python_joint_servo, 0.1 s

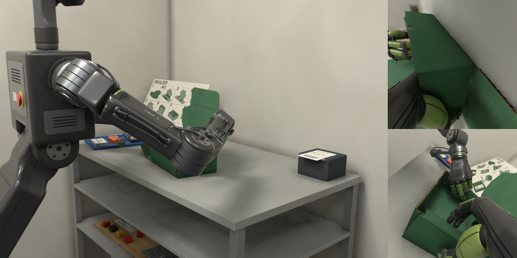R joints 47 41 -54 94 99 -59 -53, 461 -77 50, 3 28 -96, 8 96 28, 45, tips 15 15 125, 24 75 125, 6 75 125, -10 40 68, -21 39 59. L joints 36 49 -58 111 47 -33 -59, 510 125 25, 79 -1 -61, 8 99 9, 0, tips 14 -35 123, 22 -48 124, 4 -48 123, -10 -43 56, -22 -42 51. Torso joints 430. Base. Camera -295 -1203 442, 55 81 -20, 83 -56 0
right.servo_j([0.822, 0.711, -0.944, 1.643, 1.733, -1.028, -0.927])
right.gripper.move(0.045)
right.move_thumb(0.015, 0.015, 0.125)
right.move_index(0.024, 0.075, 0.125)
right.move_middle(0.006, 0.075, 0.125)
right.move_ring(-0.010, 0.040, 0.068)
right.move_little(-0.021, 0.039, 0.059)
left.servo_j([0.632, 0.861, -1.009, 1.934, 0.817, -0.575, -1.027])
left.gripper.move(0.000)
left.move_thumb(0.014, -0.035, 0.123)
left.move_index(0.022, -0.048, 0.124)
left.move_middle(0.004, -0.048, 0.123)
left.move_ring(-0.010, -0.043, 0.056)
left.move_little(-0.022, -0.042, 0.051)
torso.move(0.430)
base.move(0.000, 0.000, 0.000)

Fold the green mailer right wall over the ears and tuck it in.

right.servo_j([0.807, 0.724, -0.938, 1.654, 1.729, -1.012, -0.935])
right.gripper.move(0.027)
right.move_thumb(0.015, 0.018, 0.124)
right.move_index(0.024, 0.070, 0.125)
right.move_middle(0.006, 0.070, 0.125)
right.move_ring(-0.010, 0.040, 0.066)
left.servo_j([0.616, 0.859, -1.010, 1.923, 0.799, -0.554, -1.032])
left.move_thumb(0.020, -0.063, 0.110)
left.move_index(0.019, -0.033, 0.116)
left.move_middle(0.005, -0.038, 0.117)
left.move_ring(-0.011, -0.043, 0.056)
left.move_little(-0.021, -0.041, 0.052)
